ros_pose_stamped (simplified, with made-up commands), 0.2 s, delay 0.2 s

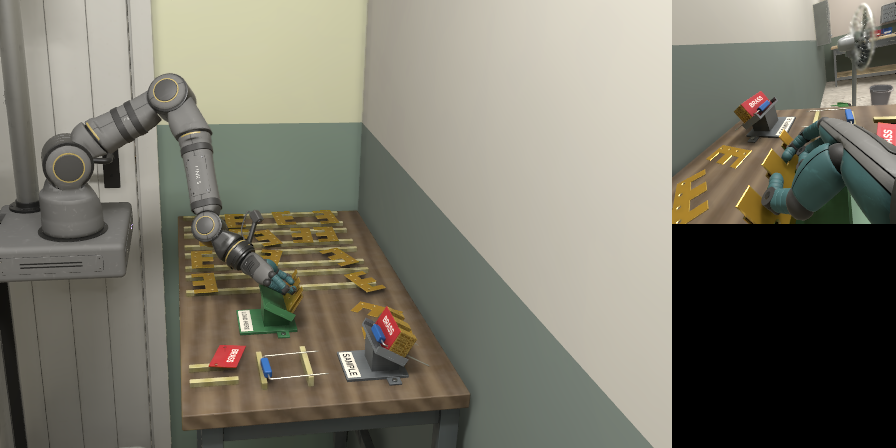R 521 -289 924, 84 0 -54, 0 -100 -1, 10, tips 14 23 91, 15 54 92, 5 38 53. Base. Camera 321 -1751 1626, 17 92 -36, 98 -17 3
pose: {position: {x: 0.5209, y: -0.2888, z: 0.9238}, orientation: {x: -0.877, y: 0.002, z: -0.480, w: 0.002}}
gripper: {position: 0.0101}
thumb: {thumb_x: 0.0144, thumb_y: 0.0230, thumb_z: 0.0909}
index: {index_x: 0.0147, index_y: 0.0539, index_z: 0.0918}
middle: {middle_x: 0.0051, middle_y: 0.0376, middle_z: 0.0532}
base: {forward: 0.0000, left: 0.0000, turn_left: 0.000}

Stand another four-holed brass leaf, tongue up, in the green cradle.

pose: {position: {x: 0.5175, y: -0.2886, z: 0.9118}, orientation: {x: -0.877, y: 0.002, z: -0.480, w: 0.002}}
gripper: {position: 0.0000}
thumb: {thumb_x: 0.0144, thumb_y: 0.0255, thumb_z: 0.0894}
index: {index_x: 0.0152, index_y: 0.0504, index_z: 0.0897}
middle: {middle_x: 0.0051, middle_y: 0.0376, middle_z: 0.0531}
base: {forward: 0.0001, left: 0.0001, turn_left: 0.000}
